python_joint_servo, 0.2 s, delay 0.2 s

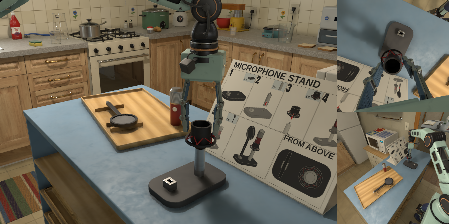R joints 42 55 0 54 0 71 -78, 521 -438 163, 0 0 -100, -59 81 0, 62. Torso joints 430. Base. Camera 8 -957 490, 57 73 -37, 79 -62 0
arm.servo_j([0.728, 0.961, 0.000, 0.935, -0.002, 1.244, -1.361])
arm.gripper.move(0.062)
torso.move(0.430)
base.move(0.000, 0.000, 0.000)

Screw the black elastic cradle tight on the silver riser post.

arm.servo_j([0.813, 0.971, 0.190, 0.931, -0.166, 1.251, -2.257])
